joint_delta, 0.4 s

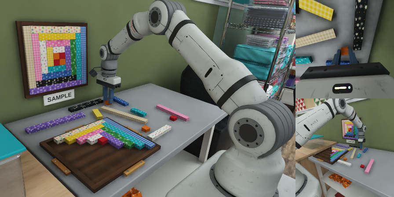R joints 7 54 69 0 57 75, 732 -83 23, 0 0 -100, 99 15 0, 24. Torso joints 443. Base. Camera -43 513 434, 61 -70 -37, -72 -69 9

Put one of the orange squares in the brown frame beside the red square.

R487452552500495515495
